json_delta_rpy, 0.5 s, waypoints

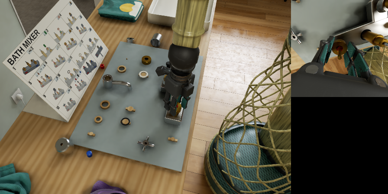R 587 -23 92, 0 0 -100, -93 -36 0, 39. Camera 845 462 797, -18 -60 -78, -96 29 0

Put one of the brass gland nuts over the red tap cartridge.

{"arm": {"position": {"x": 0.2, "y": 0.0, "z": 0.7}, "rotation": {"roll": -0.3, "pitch": -0.1, "yaw": -60.1}, "grip": 0.26}}
